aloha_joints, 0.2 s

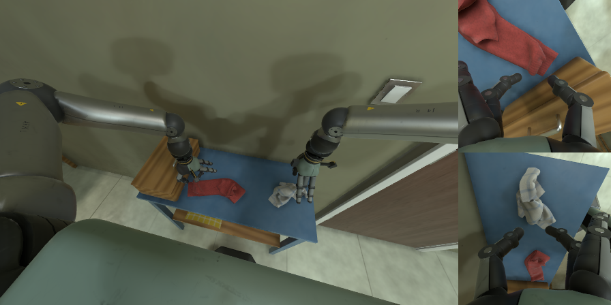R joints 109 33 -127 109 -60 7 -29, 496 -186 157, 0 0 -100, -98 -21 0, 36, tips 0 -28 145, 23 95 135, 0 26 146, -23 102 130. L joints 97 52 -121 119 -64 -9 107, 425 259 102, 1 -1 -100, -68 74 -2, 44, tips 0 32 145, 23 -102 129, 0 -30 147, -23 -103 129. Torso joints 787. Base. Camera 129 18 727, 60 14 -79, 23 -97 0
[1.686, 0.906, -2.108, 2.083, -1.125, -0.157, 1.867, 0.35, 0.000, 0.032, 0.145, 0.023, -0.102, 0.129, 0.000, -0.030, 0.147, -0.023, -0.103, 0.129, 1.907, 0.569, -2.223, 1.900, -1.041, 0.123, -0.511, 0.29, 0.000, -0.028, 0.145, 0.023, 0.095, 0.135, 0.000, 0.026, 0.146, -0.023, 0.102, 0.130, 0.787, 0.000, 0.000, 0.000]

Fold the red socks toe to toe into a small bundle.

[1.686, 0.905, -2.108, 2.082, -1.125, -0.158, 1.867, 0.35, 0.000, 0.032, 0.145, 0.023, -0.103, 0.130, 0.000, -0.030, 0.147, -0.023, -0.103, 0.129, 1.895, 0.651, -2.209, 1.887, -1.072, 0.108, -0.915, 0.29, 0.000, -0.028, 0.145, 0.023, 0.100, 0.132, 0.000, 0.026, 0.146, -0.023, 0.103, 0.129, 0.787, 0.000, 0.000, 0.000]
